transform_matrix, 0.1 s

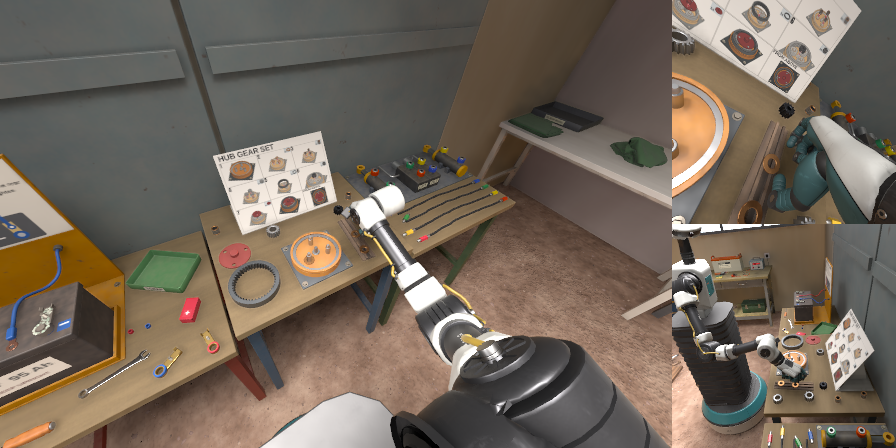R 541 -436 46, 0 1 -100, 98 -20 0, 26, tips 16 18 106, 16 75 108, 6 43 74, -10 40 66, -22 39 60. Base. Camera 94 -49 662, 58 -39 -72, -53 -85 3
matrix: 0.197 0.980 0.002 0.541 0.980 -0.197 0.005 -0.436 0.005 0.001 -1.000 0.046; gripper: 0.026; thumb: 0.016 0.018 0.106; index: 0.016 0.075 0.108; middle: 0.006 0.043 0.074; ring: -0.010 0.040 0.066; little: -0.022 0.039 0.060
base: 0.000 0.000 0.000

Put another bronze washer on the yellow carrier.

matrix: 0.189 0.982 0.001 0.542 0.982 -0.189 0.006 -0.437 0.006 0.000 -1.000 0.040; index: 0.017 0.076 0.108; middle: 0.006 0.044 0.074; ring: -0.010 0.040 0.065; little: -0.021 0.039 0.059
